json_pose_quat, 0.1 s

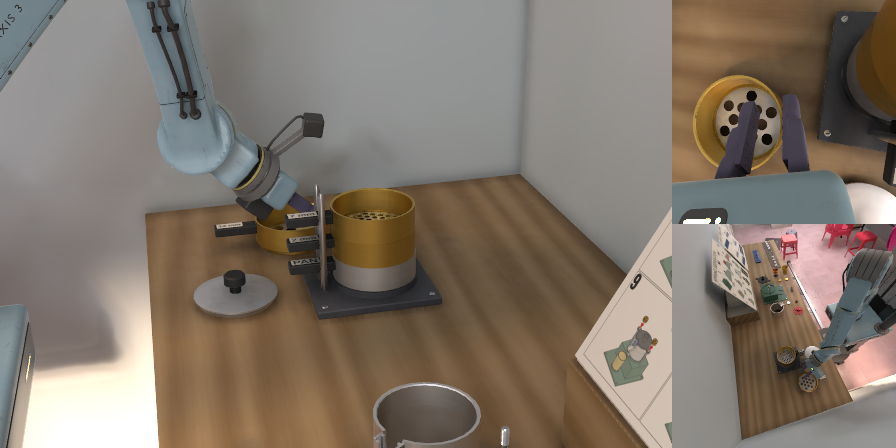R 533 303 63, 71 22 -67, 30 -96 0, 23. Camera 350 -822 552, 17 90 -41, 98 -20 -3
{"arm": {"position": [0.533, 0.303, 0.063], "rotation": [0.061, -0.904, -0.136, -0.400], "gripper": 0.023}}

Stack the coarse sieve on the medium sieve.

{"arm": {"position": [0.533, 0.304, 0.042], "rotation": [0.060, -0.903, -0.137, -0.402]}}
